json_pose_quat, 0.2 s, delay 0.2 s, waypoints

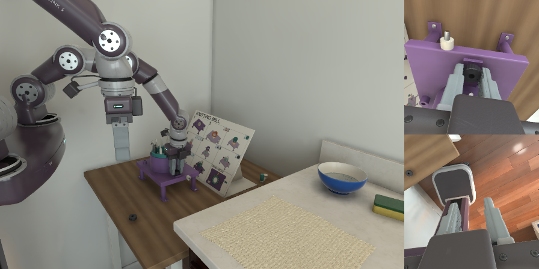R 329 -234 377, 0 1 -100, 1 -100 -1, 36. L 518 185 108, -5 17 -98, -95 -30 0, 25. Base. Camera 345 -807 599, 26 91 -32, 96 -27 1
{"right": {"position": [0.329, -0.234, 0.377], "rotation": [0.003, -1.000, -0.003, 0.002], "gripper": 0.036}, "left": {"position": [0.518, 0.185, 0.108], "rotation": [0.053, -0.804, 0.589, 0.070], "gripper": 0.025}, "base": [0.000, 0.000, 0.000]}

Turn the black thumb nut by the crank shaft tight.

{"right": {"position": [0.330, -0.234, 0.377], "rotation": [0.002, -1.000, -0.004, 0.002]}, "left": {"position": [0.520, 0.186, 0.107], "rotation": [0.067, -0.652, 0.753, 0.057], "gripper": 0.000}, "base": [-0.001, -0.001, 0.000]}
